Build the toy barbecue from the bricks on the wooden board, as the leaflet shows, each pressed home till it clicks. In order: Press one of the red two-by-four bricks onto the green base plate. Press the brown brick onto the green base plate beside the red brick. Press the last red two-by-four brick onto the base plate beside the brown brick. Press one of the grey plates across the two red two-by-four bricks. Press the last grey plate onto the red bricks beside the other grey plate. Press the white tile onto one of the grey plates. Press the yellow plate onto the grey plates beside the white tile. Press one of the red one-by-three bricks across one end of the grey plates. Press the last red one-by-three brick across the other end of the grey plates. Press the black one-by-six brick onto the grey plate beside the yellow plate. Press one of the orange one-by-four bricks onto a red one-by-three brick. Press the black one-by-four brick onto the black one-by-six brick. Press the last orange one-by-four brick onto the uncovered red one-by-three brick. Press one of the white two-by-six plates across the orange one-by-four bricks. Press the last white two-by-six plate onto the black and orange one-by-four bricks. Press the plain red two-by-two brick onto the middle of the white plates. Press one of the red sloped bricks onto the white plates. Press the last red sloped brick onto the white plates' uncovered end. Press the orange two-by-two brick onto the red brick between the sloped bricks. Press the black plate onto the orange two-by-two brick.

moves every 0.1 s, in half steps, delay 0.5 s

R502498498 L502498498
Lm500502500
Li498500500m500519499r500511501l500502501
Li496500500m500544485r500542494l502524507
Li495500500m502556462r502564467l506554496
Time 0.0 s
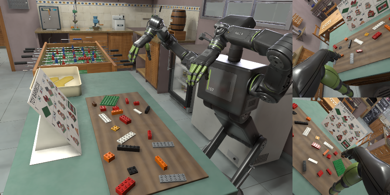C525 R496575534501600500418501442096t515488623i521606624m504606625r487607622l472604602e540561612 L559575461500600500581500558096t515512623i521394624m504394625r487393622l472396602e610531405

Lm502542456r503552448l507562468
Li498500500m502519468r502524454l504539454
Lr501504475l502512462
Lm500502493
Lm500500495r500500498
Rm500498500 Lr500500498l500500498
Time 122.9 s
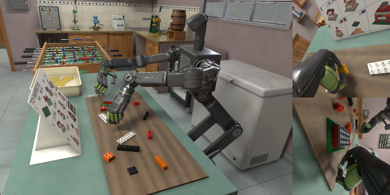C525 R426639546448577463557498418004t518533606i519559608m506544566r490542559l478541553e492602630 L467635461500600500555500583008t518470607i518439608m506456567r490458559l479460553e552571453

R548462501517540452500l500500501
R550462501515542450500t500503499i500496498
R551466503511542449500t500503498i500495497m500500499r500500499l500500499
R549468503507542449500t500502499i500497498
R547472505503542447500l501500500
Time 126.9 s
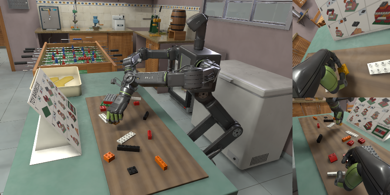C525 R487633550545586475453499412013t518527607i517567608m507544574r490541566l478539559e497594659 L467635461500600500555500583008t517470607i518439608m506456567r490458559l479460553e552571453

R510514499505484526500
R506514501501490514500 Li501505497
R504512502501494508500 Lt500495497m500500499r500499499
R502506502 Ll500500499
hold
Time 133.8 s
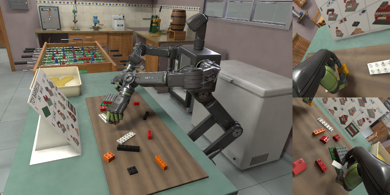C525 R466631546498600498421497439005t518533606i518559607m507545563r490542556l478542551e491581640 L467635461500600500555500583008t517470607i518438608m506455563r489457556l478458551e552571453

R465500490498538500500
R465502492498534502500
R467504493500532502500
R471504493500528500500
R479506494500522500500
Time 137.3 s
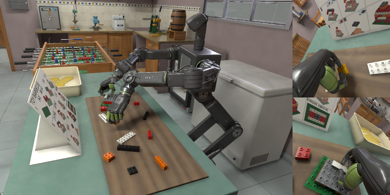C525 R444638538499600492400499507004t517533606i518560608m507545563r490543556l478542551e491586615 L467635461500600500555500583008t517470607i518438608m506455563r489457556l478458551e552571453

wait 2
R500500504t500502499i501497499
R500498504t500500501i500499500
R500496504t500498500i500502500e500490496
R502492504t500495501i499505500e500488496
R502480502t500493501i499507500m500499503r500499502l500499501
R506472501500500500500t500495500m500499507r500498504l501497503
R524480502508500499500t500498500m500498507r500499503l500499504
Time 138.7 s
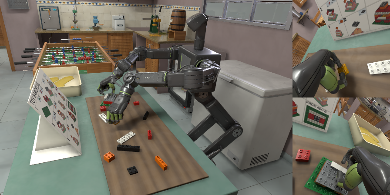C525 R444635538499600492400499508014t517527607i517566608m507544566r490542558l478540552e492583615 L467635461500600500555500583008t517470607i518438608m506455563r489457556l478458551e552571453

R500522504
R502528502
R504524502502500498500
R504520502i499501503
R502500502i499501504
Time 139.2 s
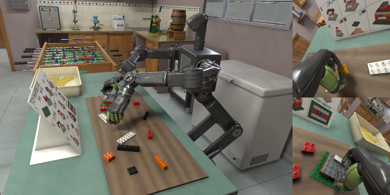C525 R450637538499600499400499508014t517527607i517567607m507543574r490540565l479539558e492583612 L467635461500600500555500583008t517470607i518438608m506455563r489457556l478458551e552571453

R504480502
R504478504i499502504
Ri500501500
Ri500500499
Ri500499498
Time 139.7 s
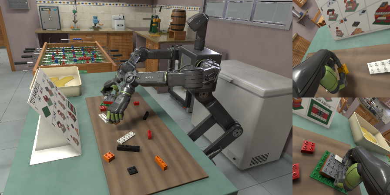C525 R449638538498600499400498508013t517527606i518566605m507544574r490540566l479539559e492585612 L467635461500600500555500583008t517470607i518438608m506455563r489457556l478458551e552571453

Rt500499500i500500499 Lt501493496i501507497
R500494502 Lt501492496i501508497
R502490502 L500498504t500493496i501507497
R502484502 L498494518500498500500t500495497i501506497
R503476506e500484498 L496488535500494500500
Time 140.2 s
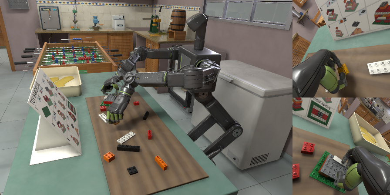C525 R450635538499600500400499508014t517527607i517568609m507544574r490540566l479539559e492583612 L467635461500600500555500583008t517470607i518438608m506455563r489457556l478458551e552571453

R506468521500498500500e498476520 L492482555500490500500
R510466541500494500500 L487478570500486500500
R519470570500488498500 L483476588498484498500
R526472594500484498500 L478474601498482498500e432480563
R527480606500484500500 L479480607500480500500e429484574
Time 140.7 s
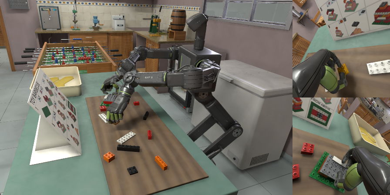C525 R450634538499600500400499508015t517526606i517568608m507544574r490540566l479539559e492582612 L467635462500600500555500584008t517469607i518438608m506455563r489457556l478458551e551571454

R529486606500482500500 L477480607500480500500t500494497i501507497e434490579
R531494605500480498500 L479486605500480498500t500493496i501508496e437498587
R529498604500482498500 L479490605500480500500e441502593
R526502600502484498500 L479496607500480500500t501491496i502509495e446510598
R525506590502484498500 L479502605500480500500t501491495i502510495e452516603
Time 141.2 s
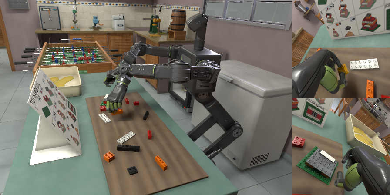C525 R453626552500600500400500500015t517526607i517568608m507544574r490540566l479539559e491577630 L462629483500600499543500590008t517469607i518438608m506455563r489457556l478458551e537568465

R522508572502488498500 L480508599500480500500t501490495e461522605
R518506554500490498500 L483512586500484500500e468526600
R512502535500494500500 L485512568500488502500e480522582
R508500519502496500500 L489512551502490502500e487524566
R505500506 L493512531502492502500e491526545
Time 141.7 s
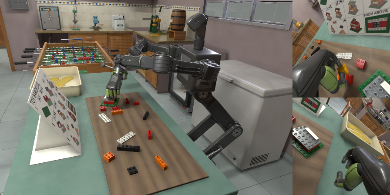C525 R460624581499600499401499483015t517526606i517568608m507544574r490540566l479539559e498577662 L455626512500600500524500597008t517469607i518438608m506455563r489457556l478458551e520567489

R502498500500500500500 L497512514e494526523
L500504504e495512513
L502500502
hold
hold
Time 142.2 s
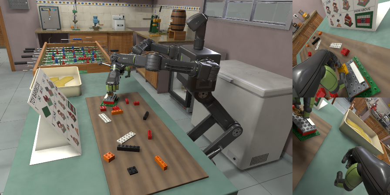C525 R463626595500600499403500475015t517526607i517568608m507544574r490540566l479539559e506579676 L450629534500600500511500599008t518469607i518438608m506455563r489457556l478458551e513573513

R502498500
hold
L504498496
L503498492
L503498494
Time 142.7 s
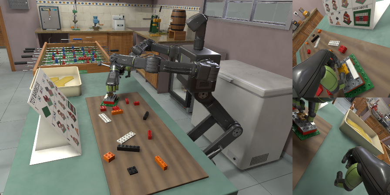C525 R463626595500600500403500474015t517526606i517568608m507544574r490540566l479539559e507579677 L449632537500600500508500600008t518469607i518438608m506455563r489457556l478458551e512576516

hold
hold
hold
hold
hold
L503502506498500500500
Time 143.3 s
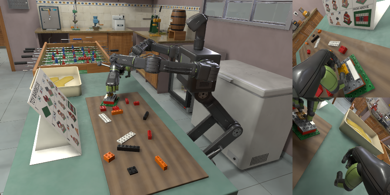C525 R463626595500600500403500475015t517526606i517568608m507544574r490540566l479539559e507579677 L449632536500600500508500600008t518469607i518438608m506455563r489457556l478458551e512576515

L503506512498500498500
L505508510e499520510
L504506502e500518500
L504506496e500514498
L501504494e500508500
L500504496
L496502496
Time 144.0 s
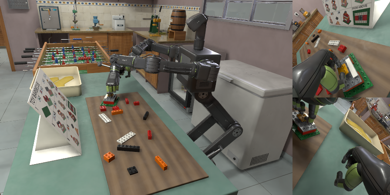C525 R463626595500600500403500475015t517526606i517568608m507544574r490540566l479539559e507579677 L449633538500600499508501600008t518469607i518438608m506455563r489457556l478458551e512576517

L498502496t500491496i502511494
L502504496
L504508498
L504514498
L504520498
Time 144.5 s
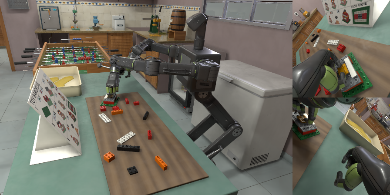C525 R463626595500600500403500475015t517526606i517568608m507544574r490540566l479539559e507579677 L449635538501600499508501600008t518469607i518438608m506455563r489457556l478458551e512579517

L502524498
hold
Lt501490496i502510496
L502510498
L504502498
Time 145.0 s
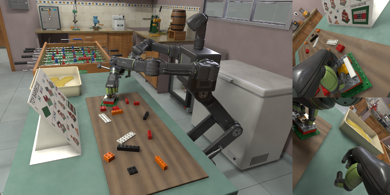C525 R464626595500600500403500475015t517526606i517568608m507544574r490540566l479539559e507579677 L448636538500600499508501600008t518470607i518438608m506455563r489457556l478458551e512580517

L504500498
hold
L504502498
hold
L504498498
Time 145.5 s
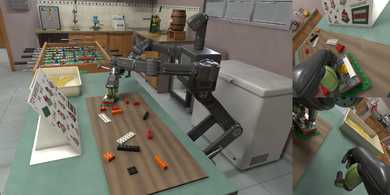C525 R464626595500600500403500475015t517526607i517568608m507544574r490540566l479539559e507579677 L448636538500600499508501600008t518470606i518438607m506455563r489457556l478458551e512581518

hold
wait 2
Lt500491496i501509496
Lt500496499i500504499
L502500498t500501500i500499500
Lt500503501i500497500
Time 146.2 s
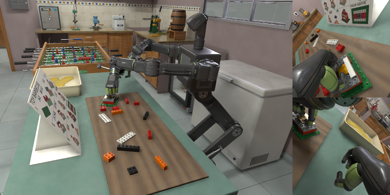C525 R463626595500600500403500475015t517526606i517568608m507544574r490540566l479539559e507579677 L448636538501600499508501600008t518470607i518438608m506455563r489457556l478458551e512581517

Lt500505500i500495500
Lt500506501i500495500
hold
Lt500503500i500497500
hold
Lt500502500i499500500
L504496500
L504486498t500500501i499500500m500500501r500501501l500501501
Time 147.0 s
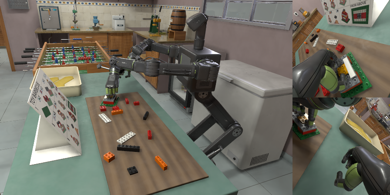C525 R463626595500600500403500475015t517526606i517568608m507544574r490540566l479539559e507579677 L448636537501600499508501600015t517474607i518434608m506455563r489457556l478458551e512581517

L504474496500502502500t500498500m500501505r500502503l501502503
R504498483 L514470480500508502500m500500506r501504505l501502506
R508498465 L526470461500516500500m500500506r500502506l501501503
R512498444 L542476437500526500500m500500506l501502503
R515498430 L554484418500536500500m500501505l501501503e537464373
R519500414 L565490407502542498500r500500502l501501503e555456368
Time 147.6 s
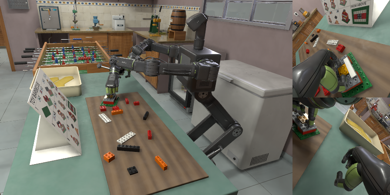C525 R463626595500600500403500475015t517526606i517568608m507544574r490540566l479539559e507579677 L448635538501600499508501600018t517476607i517432608m506455563r490457556l478458551e512580517

R524506397 L570492402502544498500r500500502e573466366
R524514385 L572494398500544500500m500500501r500500502l500500502e587486368
R524520381500498502500 L572496398500546500500r500500502e604494375
R524526387 L572500400502546498500e617516383
R524530397 L572502400502546498500e632530394
